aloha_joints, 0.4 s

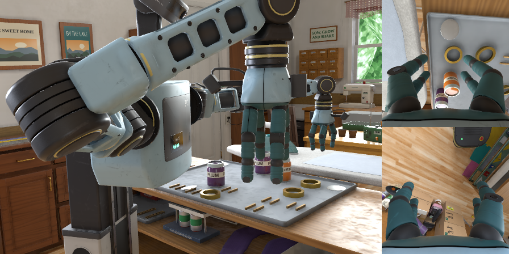R joints 130 76 -98 115 -68 113 132, 371 -331 314, 0 0 -100, 0 100 0, 112, tips 19 -66 131, 19 66 131, -19 66 131, -19 -66 131. L joints 80 73 -69 58 81 -98 49, 465 597 159, -1 0 -100, -43 -90 0, 64, tips 18 40 130, 19 -40 131, -19 -40 131, -19 40 131. Torso joints 702. Base. Camera 434 -883 445, -30 94 -14, 95 30 -4
[1.401, 1.267, -1.205, 1.014, 1.420, -1.716, 0.855, 0.57, 0.018, 0.040, 0.130, 0.019, -0.040, 0.131, -0.019, -0.040, 0.131, -0.019, 0.040, 0.131, 2.262, 1.335, -1.707, 2.002, -1.183, 1.979, 2.308, 1.00, 0.019, -0.066, 0.131, 0.019, 0.066, 0.131, -0.019, 0.066, 0.131, -0.019, -0.066, 0.131, 0.702, 0.000, 0.000, 0.000]

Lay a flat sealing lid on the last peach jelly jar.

[1.398, 1.280, -1.203, 1.025, 1.425, -1.713, 0.855, 0.58, 0.018, 0.041, 0.130, 0.019, -0.039, 0.131, -0.019, -0.040, 0.131, -0.019, 0.040, 0.131, 2.267, 1.339, -1.704, 2.012, -1.178, 1.982, 2.316, 1.00, 0.019, -0.066, 0.131, 0.019, 0.066, 0.131, -0.019, 0.066, 0.131, -0.019, -0.066, 0.131, 0.702, 0.025, -0.015, -0.054]
